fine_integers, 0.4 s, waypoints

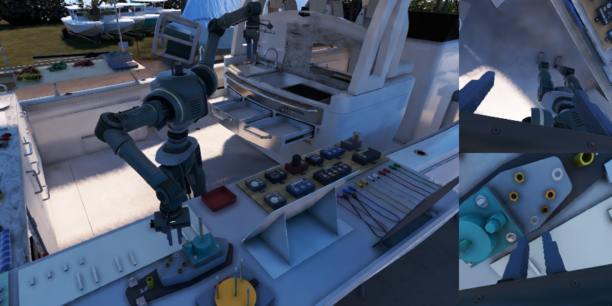R 291 -634 104, 0 -1 -100, -85 -52 0, 20. L 312 276 536, 0 0 -100, 0 -100 0, 110. Base. Camera 689 -1257 865, -27 82 -51, 95 31 0
29099,-63433,10351,27389,-15321,76,2007,31180,27596,53558,31411,-6,-6,11000,0,0,0

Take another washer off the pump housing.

32085,-61859,10772,30297,-8155,67,2007,31186,27586,53559,31412,-1,-4,11000,-17,-11,-1
